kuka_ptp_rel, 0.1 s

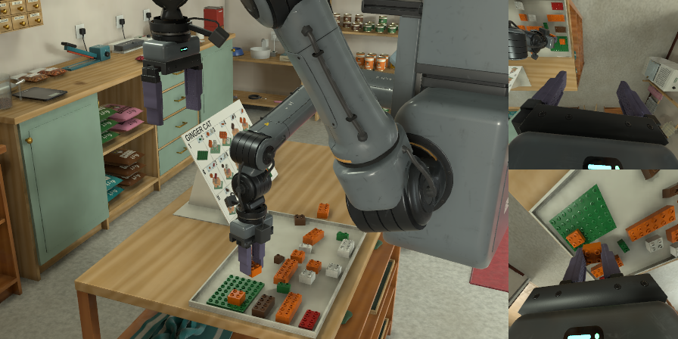R joints 94 9 -112 95 -68 2 8, 435 -13 96, 0 0 -100, -22 -98 0, 30. L joints 161 23 -138 96 -81 60 138, 440 230 533, 0 0 -100, 0 100 0, 94. Torso joints 775. Base. Camera -202 997 831, 49 -78 -38, -85 -53 0

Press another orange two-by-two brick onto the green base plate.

R: PTP_REL {A1 -0.67, A2 -2.60, A3 -1.54, A4 -4.81, A5 1.51, A6 1.43, A7 -7.29}
R: GRIP(0.4)
L: PTP_REL {A1 -0.02, A2 0.05, A3 0.07, A4 0.07, A5 0.03, A6 -0.01, A7 0.11}
